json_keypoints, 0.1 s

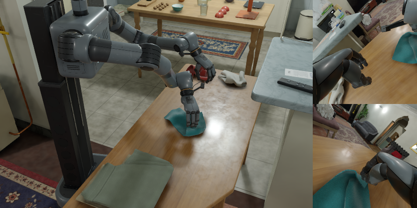R 563 -44 779, 7 -20 -98, 30 -93 21, 0, tips 16 44 122, 24 52 125, 6 51 125, -13 51 121. L 591 244 864, 0 -1 -100, -92 39 -1, 35, tips 17 -21 123, 26 -73 124, 6 -73 124, -15 -73 121. Base. Camera 586 -1157 1657, -15 81 -57, 99 17 -1
{"right": {"points": [555.1, -20.3, 896.0, 560.3, -34.6, 776.5, 566.3, -53.2, 780.7], "thumb": [15.5, 44.0, 122.3], "index": [23.9, 52.1, 124.6], "middle": [5.6, 51.3, 124.8], "ring": [-12.9, 51.2, 121.0]}, "left": {"points": [591.1, 245.2, 984.0, 565.9, 254.8, 863.8, 617.0, 233.2, 864.2], "thumb": [16.8, -20.8, 123.3], "index": [25.9, -72.9, 124.5], "middle": [5.6, -72.5, 124.0], "ring": [-14.9, -73.1, 121.0]}, "base": [0.0, 0.0, 0.000]}

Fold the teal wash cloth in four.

{"right": {"points": [553.8, -20.9, 895.7, 559.0, -35.2, 776.2, 565.0, -53.8, 780.4], "thumb": [16.1, 43.8, 121.4], "index": [23.9, 53.2, 124.1], "middle": [5.6, 54.4, 124.4], "ring": [-13.4, 55.7, 121.5]}, "left": {"points": [591.0, 245.0, 984.1, 565.9, 254.6, 863.9, 616.8, 233.1, 864.3], "thumb": [16.9, -20.9, 123.2], "index": [25.9, -72.4, 124.4], "middle": [5.6, -72.6, 123.9], "ring": [-15.1, -72.5, 120.9]}}
